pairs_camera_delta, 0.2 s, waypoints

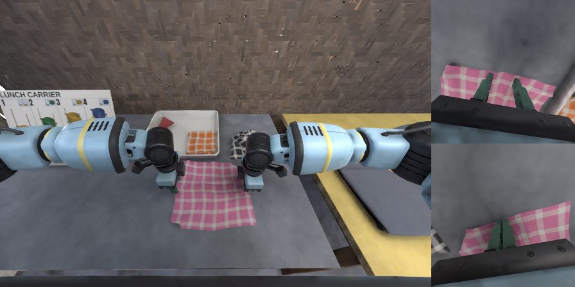R 114 161 533, -1 69 72, 0 72 -69, 2. L -142 147 519, 0 69 72, -1 -72 69, 40. Base. Head 0 46. Camera 1307, 0 -70 -72

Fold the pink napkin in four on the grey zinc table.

R: position x=+0 y=+1 z=+2 rotation rx=-0.3 ry=+0.2 rz=+0.0 grip=+3 | L: position x=+2 y=+2 z=+9 rotation rx=-0.1 ry=-0.2 rz=+0.1
